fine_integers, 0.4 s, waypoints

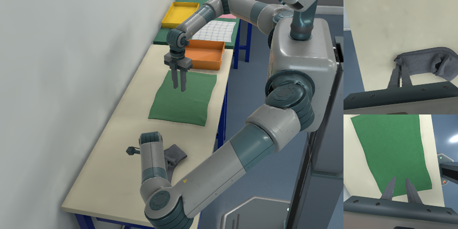R 519 -295 962, 0 0 -100, -90 43 0, 34. L 493 228 865, 1 -6 -100, 8 -99 6, 6. Base. Camera 180 1031 1949, 22 -73 -64, -97 -23 -6
51854,-29528,96248,-16804,26525,45,3424,49331,22756,86539,30752,1247,117,647,0,0,0

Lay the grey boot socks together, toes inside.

51862,-29524,96268,-16801,26525,45,3424,49170,22281,87564,30936,992,-24,705,13,9,1
